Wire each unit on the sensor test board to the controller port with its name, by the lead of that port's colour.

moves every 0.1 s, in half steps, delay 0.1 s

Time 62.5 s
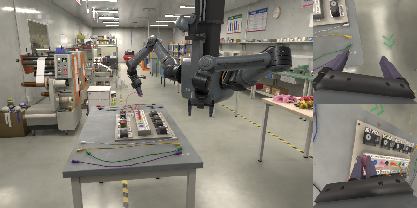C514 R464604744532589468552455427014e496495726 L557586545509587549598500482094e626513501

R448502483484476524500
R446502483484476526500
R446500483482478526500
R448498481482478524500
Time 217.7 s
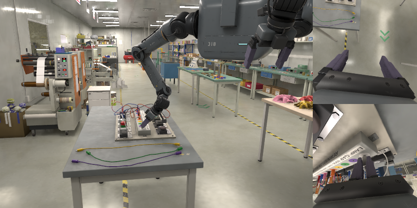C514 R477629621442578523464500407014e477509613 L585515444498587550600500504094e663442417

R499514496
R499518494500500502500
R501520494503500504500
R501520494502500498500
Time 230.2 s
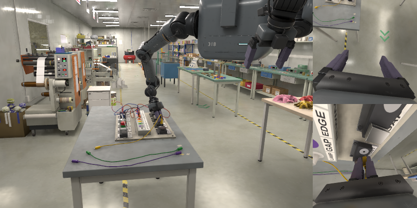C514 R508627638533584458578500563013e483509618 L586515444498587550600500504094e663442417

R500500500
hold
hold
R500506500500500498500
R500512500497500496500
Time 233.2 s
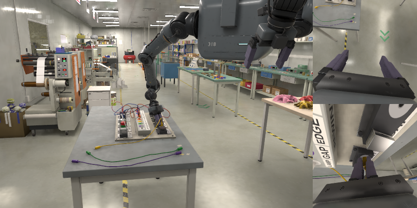C514 R508633638533585460578500563013e486514617 L585515444498587550600500504094e663442417

R500500500498500500500
hold
hold
hold
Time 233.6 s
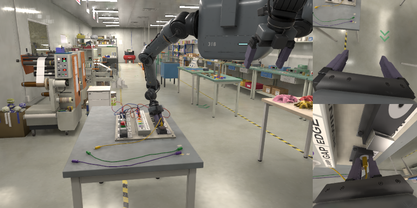C514 R508633638533585459578500563024e487514618 L586515444498587550600500504094e663442417

hold
R498492502500500500509
R495480505
R489460510
R488442514
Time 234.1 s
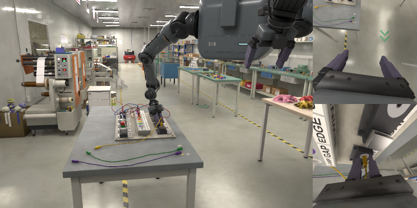C514 R507629638533585459578500563024e484511618 L586515444498587550600500504094e663442417

R486424514500498502500
R483416509501494506500
R474418500501486516500
R468428487500480524500
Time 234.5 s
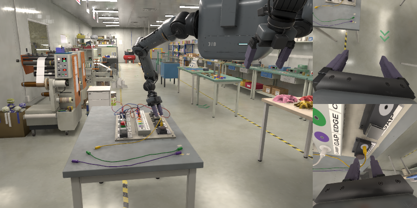C514 R504613641531587461575503566033e473496615 L585515444498587550600500504094e663442417

R459446474502478526500
R452464465502478528500
R444482454500476528500
R437496449500476528500
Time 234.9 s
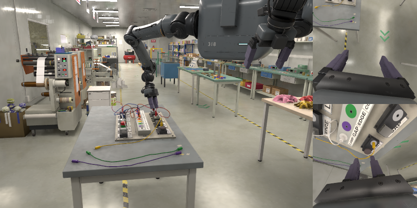C514 R494602634518592466561516578033e464482608 L585515444498587550600500504094e663442417

R433500446503476530500
R433500446503476530500
R432502444503476530500
R431502446503476530500
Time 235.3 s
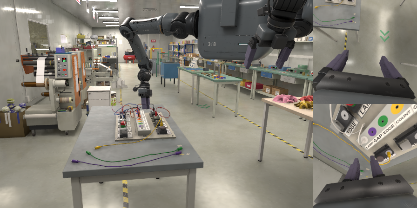C514 R479602622503595470540526588033e460473603 L585515444498587550600500504094e663442417

R431500446500476528500
R432500444500476528500
R432504444503478530500
R432510444503478530500
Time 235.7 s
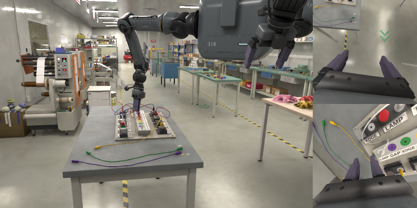C514 R464602610487595470516532593033e459469600 L585515444498587550600500504094e663442417

R432518444503476530500
R434524443502476528500
R434532443502476528500
R432540444501476530500
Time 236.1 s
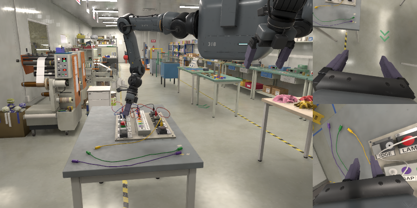C514 R449606597472590468492531595033e459473601 L586515444498587550600500504094e663442417

R434550443501478530500
R434556443503478530500
R434560441503476530500
R434560443503476530500
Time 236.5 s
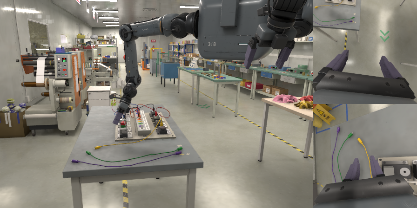C514 R434618585458583463468525591033e462488604 L585515444498587550600500504094e663442417

R439558447503476530500
R443554448503476530500
R450546455502478528500
R460540464502478528500
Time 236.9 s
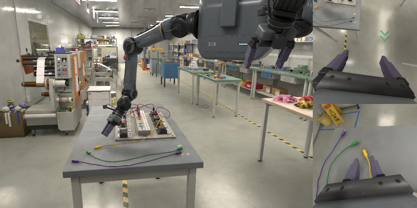C514 R420631573448573455447514584033e468508603 L586515444498587550600500504094e663442417

R472532474502478528500
R483524482502480524500
R493514491501488516500
R498508498499496508500
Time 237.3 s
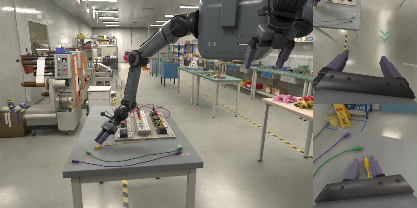C514 R415637567442563448433501575033e475522600 L586515444498587550600500504094e663442417

hold
R500502500500500500500
hold
hold
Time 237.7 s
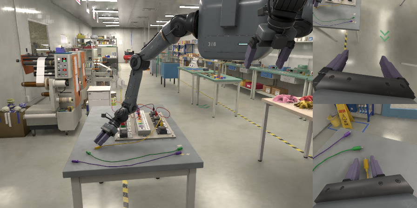C514 R415638567442562447433500574033e476523599 L585515444498587550600500504094e663442417

R502514500
R502526500
R502526498
R500518500
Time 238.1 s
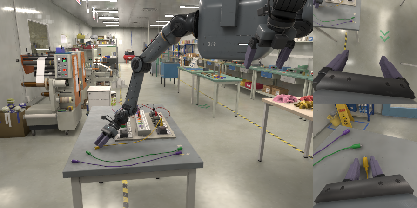C514 R415642567442562447433500574033e479528597 L586515444498587550600500504094e663442417

R498508502500500500500
hold
R500502500
hold
R500502500500500500467
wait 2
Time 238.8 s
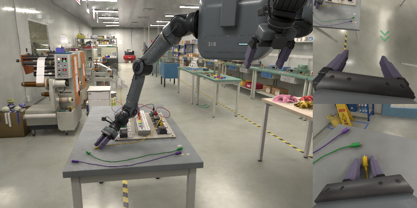C514 R415643567442561447433500574033e480530596 L586515444498587550600500504094e663442417

hold
hold
hold
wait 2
R500496500
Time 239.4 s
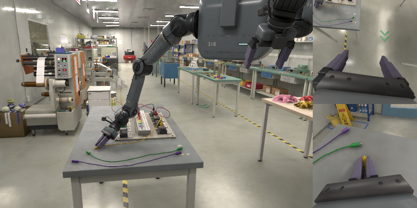C514 R415643567442561447433500574014e480530596 L585515444498587550600500504094e663442417

R502488502502500498500
R506474511507498493500
R512462524514498486500e443414521
R518450540519498481500
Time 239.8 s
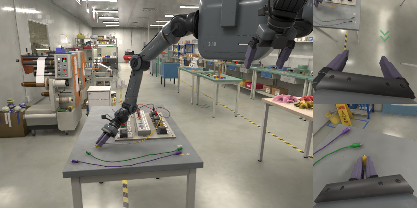C514 R416638570446567450432500573014e472519600 L586515444498587550600500504094e663442417

R528440550525498476500
R538434559525498476500
R540430565523498476500
R543432570523498476500
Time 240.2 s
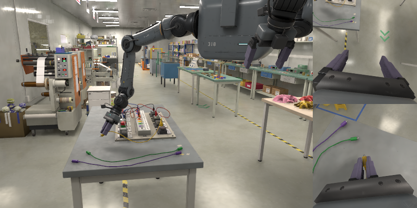C514 R424624582459583463431498573014e462491603 L585515444498587550600500504094e663442417

R544432572521498479500
R546436576521498479500
R549442579523498476500
R549448583524498474500
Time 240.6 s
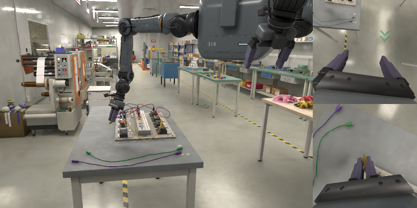C514 R434609599474594478430497571014e460470601 L586515444498587550600500504094e663442417

R552458587524498474500
R554472589526498474500
R555482591526498474500
R555492591526498474500
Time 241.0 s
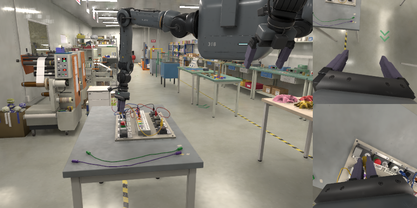C514 R446602619493600496429498570014e459461598 L585515444498587550600500504094e663442417

R553498591526498474500
R555500591526498474500
R553498591529498475500
R550498585529498475500
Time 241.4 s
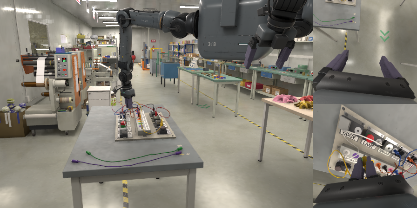C514 R458602639513598517427498568014e458463598 L586515444498587550600500504094e663442417

R549500579526498474500
R541504570526498474500
R533512558527498476500
R525526541525496476500
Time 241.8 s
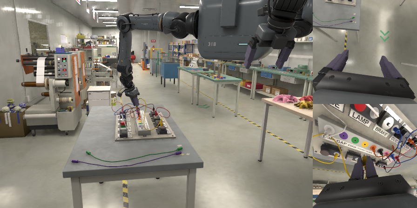C514 R467603655531588536426499567014e459472600 L585515444498587550600500504094e663442417

R518542527521498479500
R510560515516498485500
R505572505509498493500
R502572500
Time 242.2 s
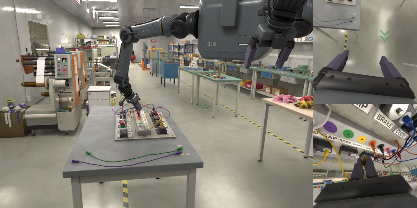C514 R470615659540579546425500566014e463490605 L585515444498587550600500504094e663442417

R500560500
R498542498
R498526498
R498512500
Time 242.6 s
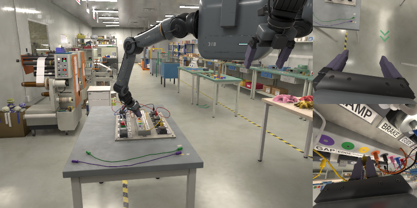C514 R470625659540579546425500566014e467502605 L586515444498587550600500504094e663442417

hold
hold
hold
hold
R500506500504500499500
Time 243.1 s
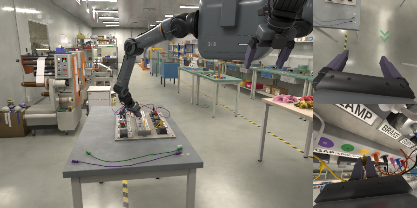C514 R470625659540579546425500566014e467502605 L586515444498587550600500504094e663442417

R500512500506500497500
R502514498
R500512500
R500510500
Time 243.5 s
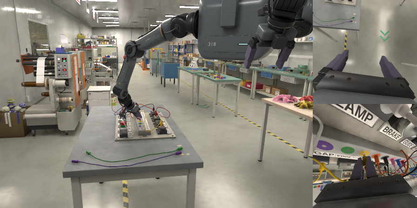C514 R470628659541577548425499566014e468507604 L586515444498587550600500504094e663442417

R501512496498500500500
R503512493
R503512493
R505514493496500501500
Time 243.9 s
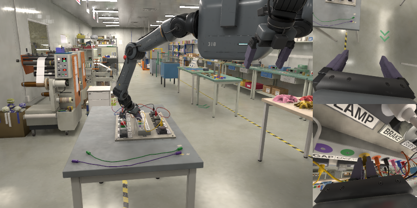C514 R470629659541577548425499566014e469509604 L585515444498587550600500504094e663442417

R505518493
R503520491500500498500
R502520490501500496500
R504520487493500497500
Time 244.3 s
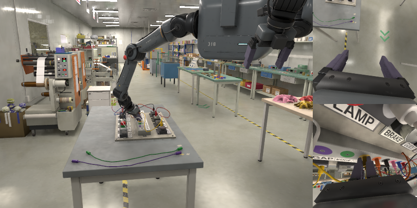C514 R470631659542576549425499566014e470512602 L585515444498587550600500504094e663442417

R506524487486500500500
R508528487485500508500
R508532485488500512500
R507532483493500507500
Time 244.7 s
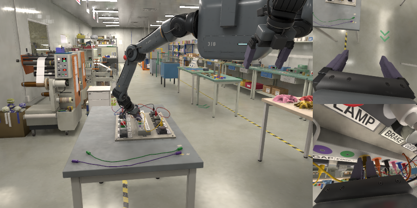C514 R470631659541578546425501566013e470509604 L585516445498587550600500504094e663442417

R505530483496500503500
R502514490496500503500
R500500498497500505500
R500496500
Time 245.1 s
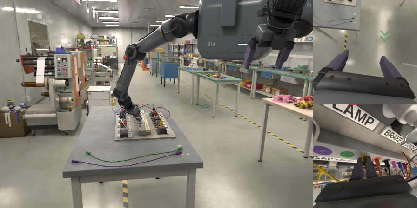C514 R470631659541578547425499566013e469509604 L585516445498587550600500504094e663443417

hold
R498496498500500500500
hold
R498496498500500498511
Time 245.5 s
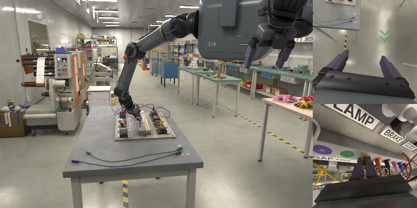C514 R470631659540579546425499566013e469508605 L586515444498587550600500504094e663442417

R498498500
R500500500
hold
hold
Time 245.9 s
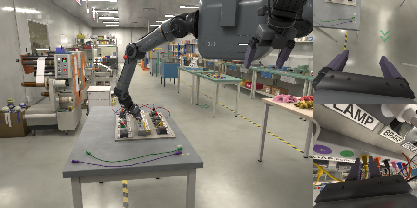C514 R470630659540579546425500566024e469508604 L586515444498587550600500504094e663442417

R500502500
hold
hold
hold
R497492496500500500508
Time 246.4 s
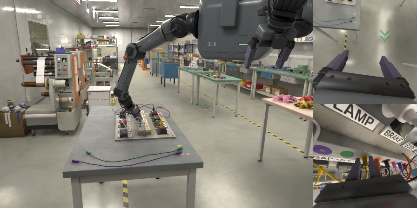C514 R470631659540579546425500566024e469509604 L586515444498587550600500504094e663442417

R495484493
R490470489
R488456486
R485440484502504502500
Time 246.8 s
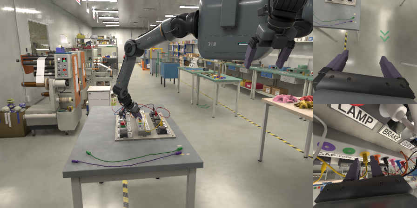C514 R468624656540579546425500566032e466501605 L586515444498587550600500504094e663442417

R489430481505508505500
R497426478509516509500
R504430477514524512500
R514440474514528514500
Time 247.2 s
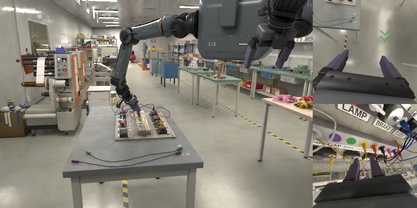C514 R467608652540579547433489574032e460483603 L585515444498587550600500504094e663442417

R522452472517530516500
R525468468517532516500
R529482463517532516500
R531492463517530516500
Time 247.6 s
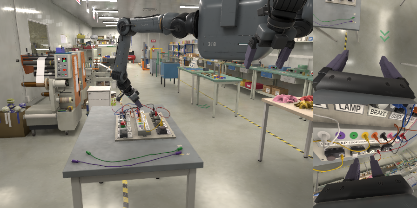C514 R472601645541578548455472585032e458473600 L585515444498587550600500504094e663442417

R532498461517530516500
R532500461517530516500
R530500461517530518500
R530500461517530518500
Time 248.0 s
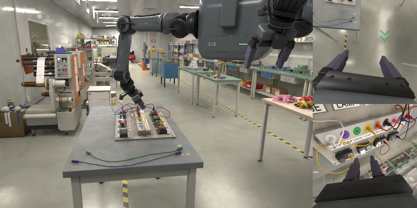C514 R479600636542577548479457588032e458472600 L586515444498587550600500504094e663442417

R530500459515530516500
R532500461517530516500
R532500461517530516500
R532500461517530516500
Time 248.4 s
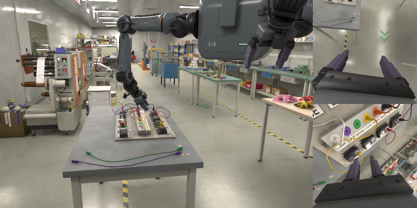C514 R486600627544576548505445583032e458473600 L586515444498587550600500504094e663442417

R530500461517530516500
R530500461517530516500
R532500459517530516500
R532500461517530516500
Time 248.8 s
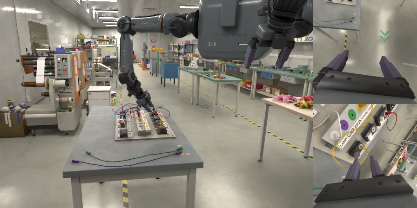C514 R493600618545576547531437571032e458475600 L585515444498587550600500504094e663442417

R530502461517530518500
R530502461517530518500
R532502459515530516500
R530506461517530516500
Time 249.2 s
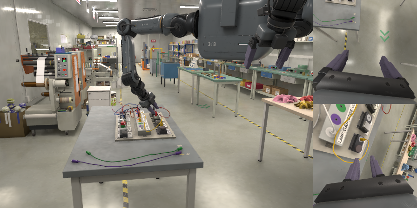C514 R500600609546576546554435553032e459478600 L586515444498587550600500504094e663442417

R530512461517530516500
R532516459517530516500
R530518461517530516500
R530524461517530516500
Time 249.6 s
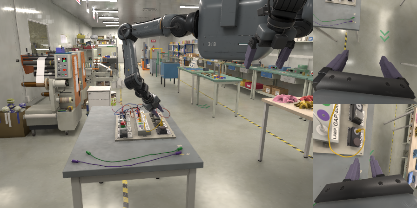C514 R507604600547576545571437530032e460486601 L586515444498587550600500504094e663442417

R530528461517530518500
R532532461517530518500
R532536461517530516500
R532540459517530516500
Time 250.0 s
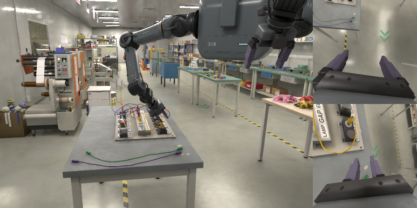C514 R514611592548576544583445504032e462499600 L585515444498587550600500504094e663442417

R530542459517530518500
R530544459515530518500
R530546461515530516500
R530546461517530516500
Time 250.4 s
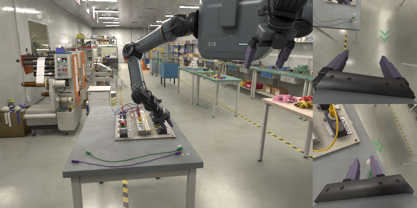C514 R521620583548577542588457478032e467513598 L585515444498587550600500504094e663442417

R530544461517528516500
R530542459517528518500
R530540461517530518500
R529536463517530518500
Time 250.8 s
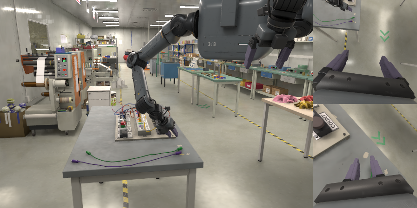C514 R528630574548577542584473454032e473525593 L586515444498587550600500504094e663442417

R527530465515530518500e519536477
R523526468515530516500
R516522475517530516500
R514516484515526516500
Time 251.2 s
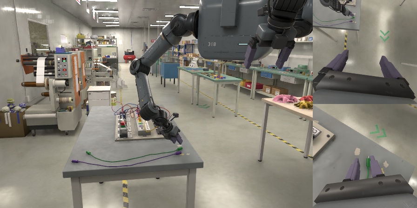C514 R533636567548578540573490433032e477533588 L585515444498587550600500504094e663442417

R508514489512524514500
R503510493507516509500
R502506498505506503500
R502502500502502500500
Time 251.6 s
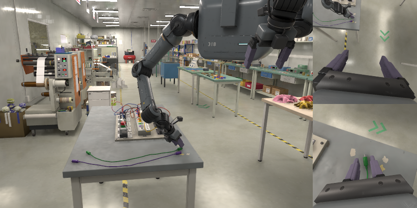C514 R534638565547579540565500424032e479535588 L585515444498587550600500504094e663442417

hold
hold
hold
R498514500
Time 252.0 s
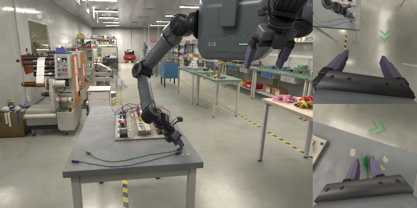C514 R534638565547579540565500424032e479535588 L585515444498587550600500504094e663442417

R496528503
R498526500
R500518500
R500510500498500502500
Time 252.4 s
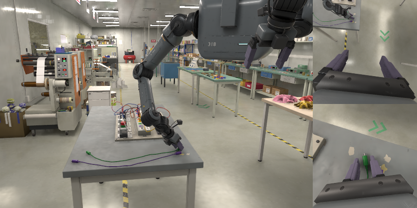C514 R534643566547578540565500424032e481537586 L585515444498587550600500504094e663442417

hold
hold
R500502500500500500468
hold
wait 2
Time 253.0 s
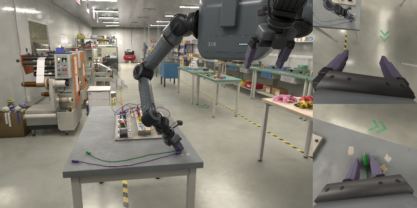C514 R534644566547579540565500424031e481537586 L585515444498587550600500504094e663442417

R500502500
hold
hold
hold
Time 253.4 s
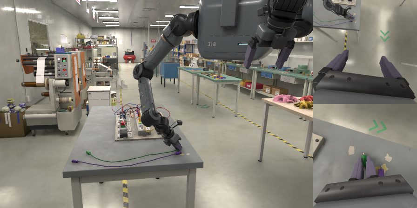C514 R533644566547579540565500424013e481537586 L585515444498587550600500504094e663442417

R502496498
R498488500498500502500
R489474506498504510500
R476460514495510519500
R463446522494512525500
